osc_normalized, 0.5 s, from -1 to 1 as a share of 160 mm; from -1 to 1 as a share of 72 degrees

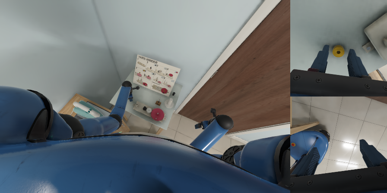R 299 -385 171, 9 -7 -99, 14 -99 8, 94. L 511 224 27, 0 0 -100, -92 -40 0, 44. Base. Head 9 62. Camera 94 10 905, 46 8 -88, 16 -99 0

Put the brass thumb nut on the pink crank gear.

[0.000, 0.000, 0.000, 0.000, 0.000, 0.000, -1.00, -0.004, -0.001, -0.075, 0.000, 0.000, 0.005, 0.06, 0.000, 0.000, 0.000, 0.000, 0.000]
